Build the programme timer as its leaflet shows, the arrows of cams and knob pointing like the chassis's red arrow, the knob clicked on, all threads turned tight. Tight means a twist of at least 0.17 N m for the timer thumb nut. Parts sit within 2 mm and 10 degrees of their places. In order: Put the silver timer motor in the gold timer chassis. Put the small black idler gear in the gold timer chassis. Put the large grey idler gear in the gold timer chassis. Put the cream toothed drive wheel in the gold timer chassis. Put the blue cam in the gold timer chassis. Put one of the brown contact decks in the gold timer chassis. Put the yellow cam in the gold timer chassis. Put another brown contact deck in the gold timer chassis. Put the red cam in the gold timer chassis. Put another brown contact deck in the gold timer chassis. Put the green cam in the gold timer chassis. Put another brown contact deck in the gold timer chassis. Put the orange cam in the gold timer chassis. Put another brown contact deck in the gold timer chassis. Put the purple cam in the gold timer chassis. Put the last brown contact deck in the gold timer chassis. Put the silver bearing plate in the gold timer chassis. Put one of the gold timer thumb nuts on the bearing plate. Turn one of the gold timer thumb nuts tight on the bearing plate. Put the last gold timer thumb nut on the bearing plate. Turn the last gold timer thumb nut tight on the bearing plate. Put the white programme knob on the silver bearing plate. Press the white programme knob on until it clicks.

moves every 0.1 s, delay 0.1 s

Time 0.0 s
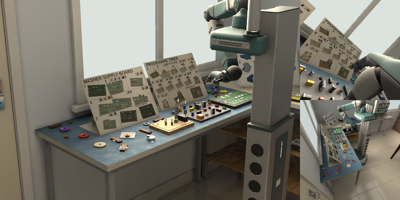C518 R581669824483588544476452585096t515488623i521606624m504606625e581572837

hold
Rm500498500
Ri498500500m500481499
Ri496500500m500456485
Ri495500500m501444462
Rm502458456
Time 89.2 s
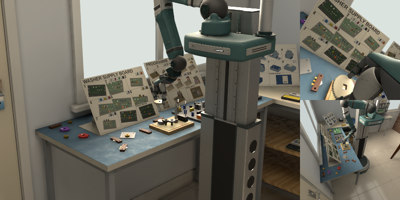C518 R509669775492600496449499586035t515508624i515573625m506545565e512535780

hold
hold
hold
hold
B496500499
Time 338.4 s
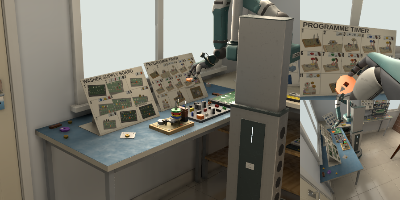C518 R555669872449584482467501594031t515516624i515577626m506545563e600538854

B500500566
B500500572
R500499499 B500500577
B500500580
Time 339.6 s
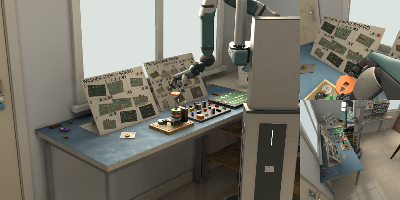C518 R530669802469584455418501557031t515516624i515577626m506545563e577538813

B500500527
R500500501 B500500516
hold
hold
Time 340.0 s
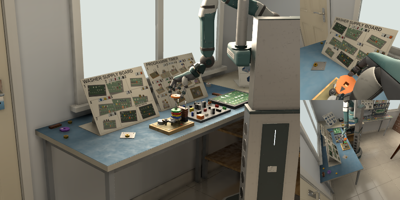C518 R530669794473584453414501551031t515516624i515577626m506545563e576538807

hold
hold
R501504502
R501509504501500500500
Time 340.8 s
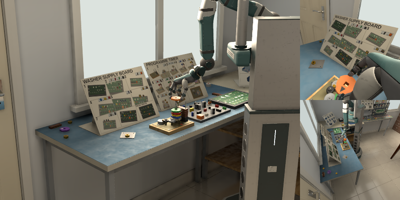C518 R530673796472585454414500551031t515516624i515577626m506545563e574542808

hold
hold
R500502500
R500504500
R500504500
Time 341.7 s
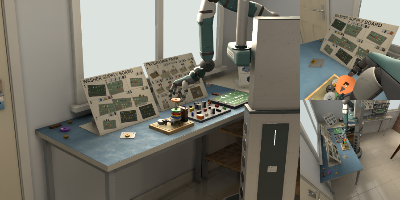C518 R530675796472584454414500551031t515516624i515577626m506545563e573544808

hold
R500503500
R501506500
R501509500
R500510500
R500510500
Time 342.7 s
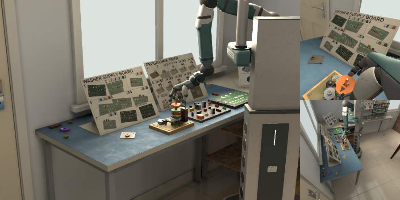C518 R531682796472585454414500551031t515516624i515577626m506545563e570551808

R500509500
R500505500
hold
hold
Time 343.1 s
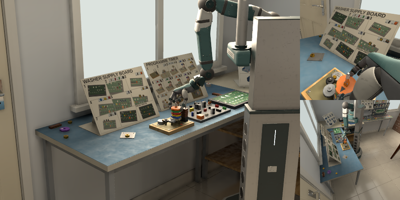C518 R531686796472584454414500551031t515516624i515577626m506545563e569555807

Rt500507499i501493499
Rt500502500i500498500
Rt500499500i500501500
Rt500497500i500503500
Rt500495500i500505500
Rt500494500i500506500m500499505
Rt500497500i500503500m500499506
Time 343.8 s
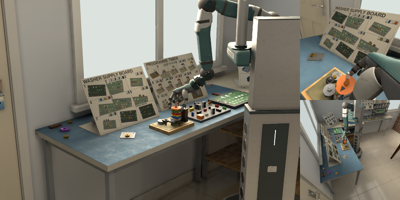C518 R531686796472584454414500551038t515511624i515583626m506545564e569555807

Rm500500506
R500497500m500500506
R500486500m500500505
R500474500m500499504
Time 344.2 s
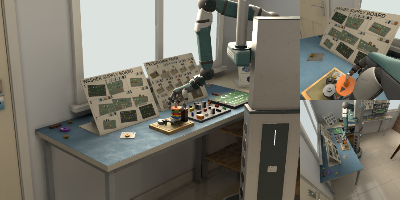C518 R531685796472584454414500551039t516510624i515584626m506544571e569555807

R501469500
R501472500m500500501
R500484500
R500495499
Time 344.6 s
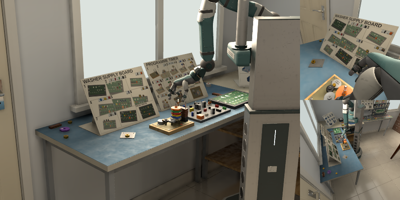C518 R531673796472584454414500551039t516510624i515584626m506543574e573544808

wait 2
R500500500
Rt500498500i500503500
Rt500491501i500510500
Rt500484500i500517499
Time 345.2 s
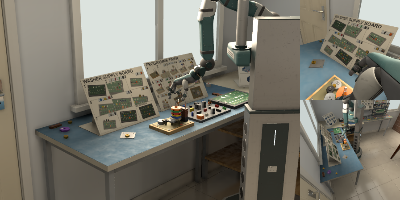C518 R531673796472584454414500551040t516509624i515584626m506544574e574542808

Rt500481499i500518498
hold
hold
hold
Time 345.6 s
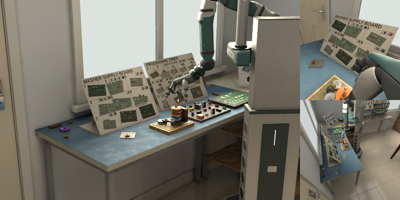C518 R531673796472584454414500551069t515491624i515605624m506544574e574542808

hold
R499499513501503499500t500510501i500495501
R498499528501506499500t500516500i500489502
R498499545502509499500t500515498i500487501
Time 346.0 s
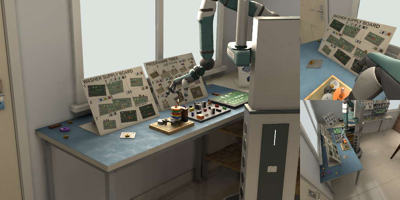C518 R530673799472585455416500554064t516494624i515602625m506544574e574542809

R499499557502512499500t500511493i500487495
R501498565502513498500t500512485i500489490
R504498568502514498500t500510485i501488483
R508498566502513498500t501510489i501489487
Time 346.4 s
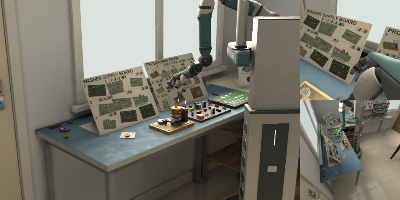C518 R530672823467587463426500567037t516512614i515584618m506544574e575541823

R511498561502512499500t500505495i500495492
R511499547502510499500i500497498
R509500533501507499500
R505500518t500502499i500496499m500500499
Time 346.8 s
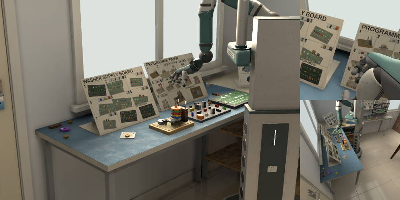C518 R534672847463588471439500579026t516519606i516575608m506544574e580539839

Rt500501500i500498500m500500501
R501499502t500501500i500498499m500500499
Ri500500501m500500501
hold
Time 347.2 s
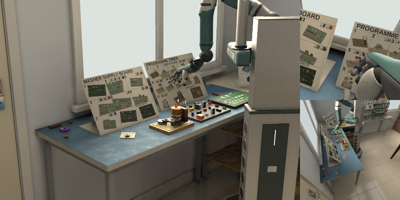C518 R534672848463588472439500579024t516520606i517573607m506544574e580539840

R500500500500500500500i500501500
R500500501 B500500498
B500500491
B500500479
B500500466
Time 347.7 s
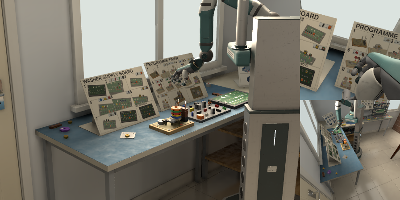C518 R535672850463588472440500580024t516520606i517574607m506544575e581539841

R501500501 B500500455
B500500446
B500500438
B500500431
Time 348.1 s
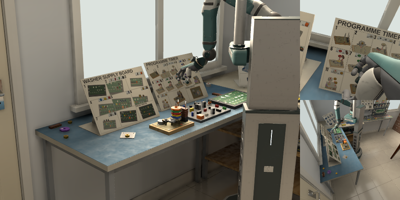C518 R542672864459588477450500587024t516520606i517574607m506544575e587539849

B500500426
R501500501 B500500423
B500500420
B500500420
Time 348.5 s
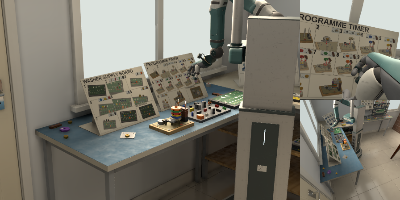C518 R559672886455588486470500595024t516520606i517574607m506544575e599539862

B500500422
B500500425
B500500429
B500500436
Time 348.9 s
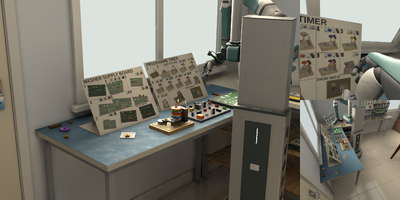C518 R581672904453588497493500600024t516520606i517574607m506544575e615539872

B500500445
R500500499 B500500454
B500500464
B500500475
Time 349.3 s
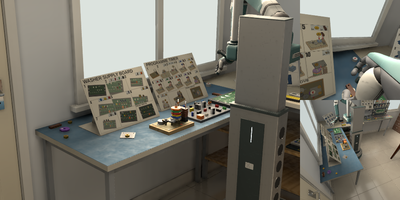C518 R600672914453588505510500599024t516520606i517574607m506544575e628539877

R499499500 B500500487
B497500496
B488500500
B474500501
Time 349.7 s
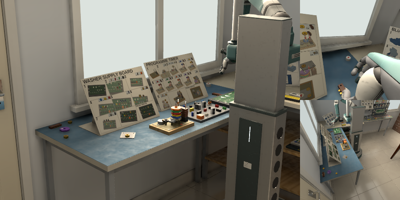C518 R605672917454588507515500599024t516520606i517574607m506544575e631539877

B461500501
B451500501
B443500501
B438500501
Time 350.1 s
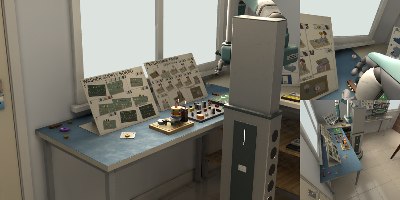C518 R595672906454588507515500599024t516520606i517574607m506544575e621539867

R500500499 B436500501
B437500501
B442500501
B451500501
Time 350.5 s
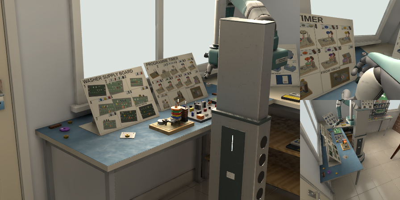C518 R575672886454588507514500599024t516520606i517574607m506544575e602539848

B461500500
B473500500
B486500500
hold
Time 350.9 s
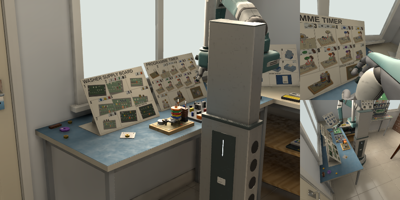C518 R563672874454588507514500599024t516520606i517574607m506544575e589539835

hold
hold
hold
R505504510500502500500
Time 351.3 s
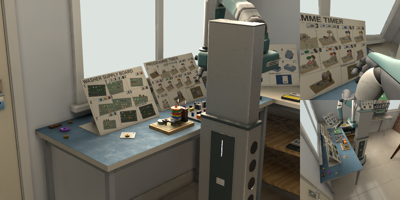C518 R563672873454588507514500599024t516520606i517574607m506544575e589539835

R514509522500505500500
R523515535500508500500
R530518543500510500500
R536520547500511500500
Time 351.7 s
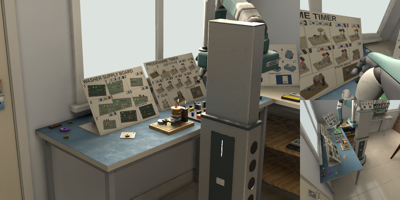C518 R568675882454588510521500598024t516520606i517574607m506544575e592543838

R541520547500511500500
R545520546500511500500
R547520544501511500500
R549520542501510499500
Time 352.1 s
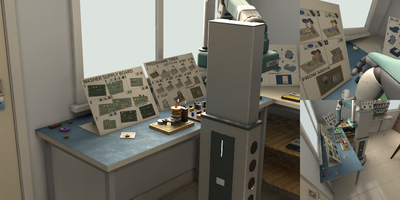C518 R583684902456588516536501593024t516520606i517574607m506544575e603553846

R551519539500510499500
R552518536500510500500
R549516531501509500500
R539512523501507500500
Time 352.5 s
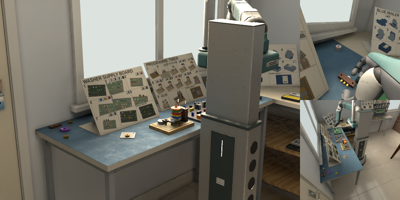C518 R603692919459588523549501587024t516520606i517574607m506544575e615565850

R528508515500505500500
R516504507
hold
hold
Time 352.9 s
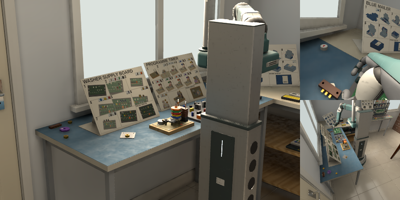C518 R615696926461588526556501583024t516520606i517574607m506544575e621571851

hold
hold
hold
R492505505501499500500i500499500m500500499
R483511512501498501500t500503500i500497500m500500497
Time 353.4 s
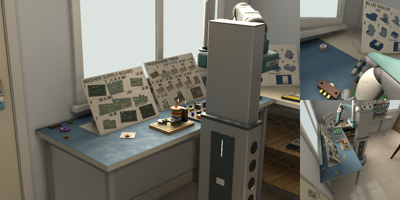C518 R615696926461588526556500583024t516520606i517574607m506544575e621571851

R473518519501497501500t501500500i500499500m500500499
R468523523501496502500t501503500i501497500m500500499
R472525519501497501500t501499500i500501500m500500502
R480523513501498501500t500499500
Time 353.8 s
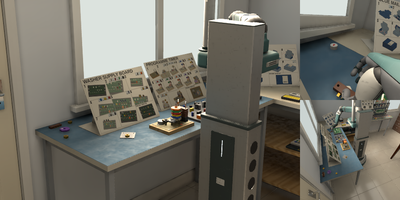C518 R603705934458587525551500586021t517522606i517571607m506544573e616582852

R489521507m500500501
R497519502
R500512500501500500500
hold
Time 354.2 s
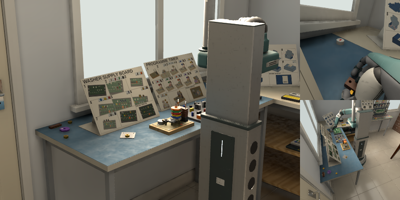C518 R600713937457587525550500587023t517521606i517573607m506544574e613594851

hold
hold
R500502499m500500501
hold
Rm500500502
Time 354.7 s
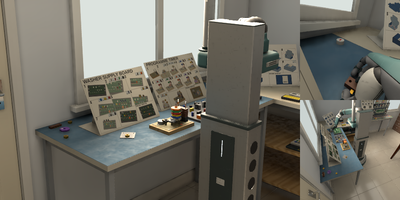C518 R600713937457587525550499587023t517520606i517573607m506543573e613595850

hold
Rm499500502
hold
hold
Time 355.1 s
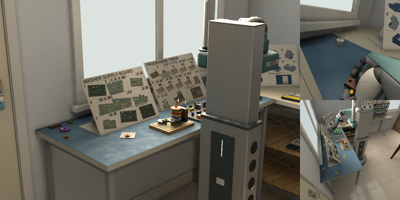C518 R600713937457587525550499587023t517520606i517573607m506543574e614595850

R499503499m500501502
hold
R499503499m500501503
Rm500501503
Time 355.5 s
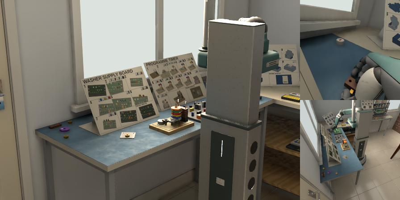C518 R600713937457587526550499587023t517520606i517573607m506543573e614596850

hold
hold
R499504499m501501503
hold
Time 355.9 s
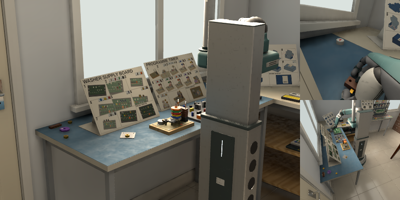C518 R600713937457587526550499587023t517520606i517573607m506543574e614596850

hold
hold
hold
R498505499
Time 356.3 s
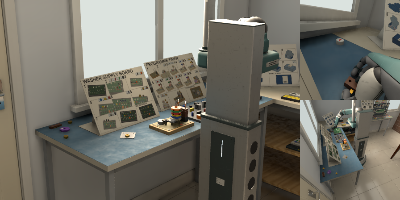C518 R600713937457587526550499587023t517520606i517573607m507544574e614596850

Rm499500504
hold
hold
hold
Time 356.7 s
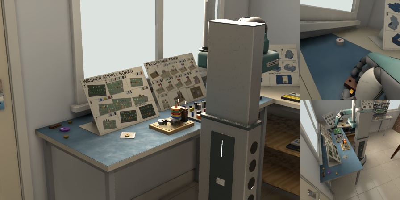C518 R600713937457587526550499587023t517520606i517573607m506543574e614596850

R498506498
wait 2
R498507498i501495500m500501502
Rm500501501
hold
R497507498i500496500
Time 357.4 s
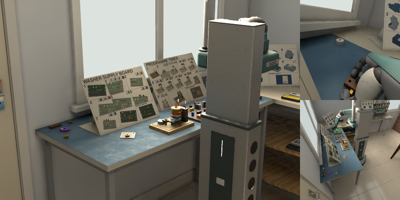C518 R600714938457587526550499587021t517520606i518569607m506543572e614596850

Ri500496500
Ri500496500
Ri500496500
Ri501496500
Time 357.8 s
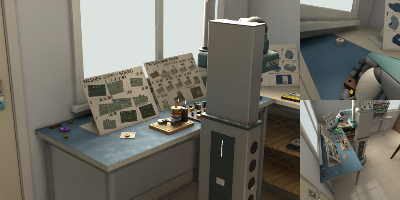C518 R600714938457587526550499587019t517520606i518565607m506543572e614596850

Ri501496500
Rt500501500i500499500
Rt500503500i500498499m500500501
Rt500505499i500497498m500500498
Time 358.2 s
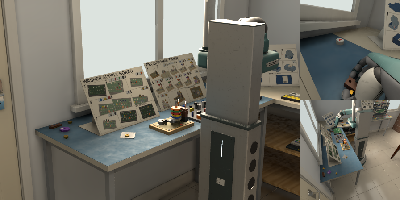C518 R600714938457587526550499587018t517520606i518562608m506543572e614596850

Rm500500497
Rt500505499i501496499m500500497
Rt499504500i501496499m500500497
Rm500500497
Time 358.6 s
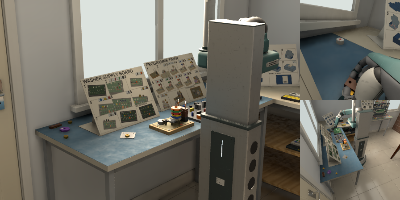C518 R600714937457587525550500587012t518525605i518560606m506544568e614597850

R500503499t499503500i501495499m500500497
R500493499i500495499m500500497
R500481499m500501498
R497468498500499500500t499501499
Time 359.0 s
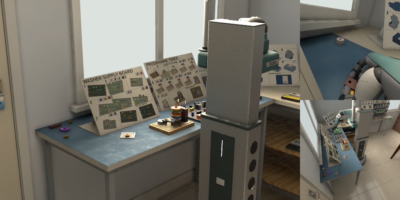C518 R600713937457587525550500587010t518527606i519560608m506544565e613595850

R492460495t500499499i501497498m500501500
R483452492500497500500m500500502
R474446488500495500500
R470444485499494500500t500501500i500497499
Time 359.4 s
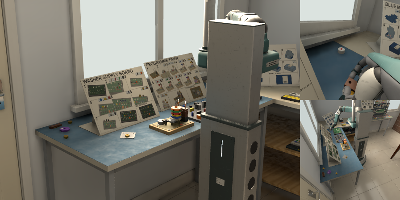C518 R596697935456586525548500588011t518526606i518560607m506545564e612577851

R470447485499495500500t500502500
R475459488499496500500i501496499m500500499
R481472491500497500500t500503499
R489486495500498500500t500502499i501496498m500501498
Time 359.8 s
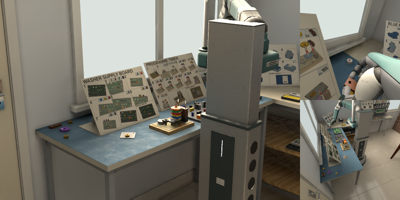C518 R585676929455587521542500591011t518526606i518560608m506544565e606556847

Rt500500499i500497498m500500499
Rm500500502
Ri500498499m500499503
B501500500
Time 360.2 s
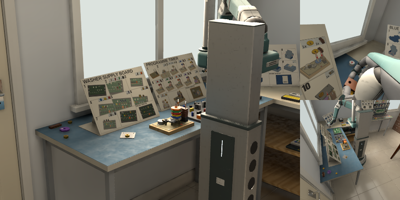C518 R582672928454587520540500591011t518526606i518560607m506544565e605553846

Rm500500502 B508500499
B520500498
B535500497
B547500495
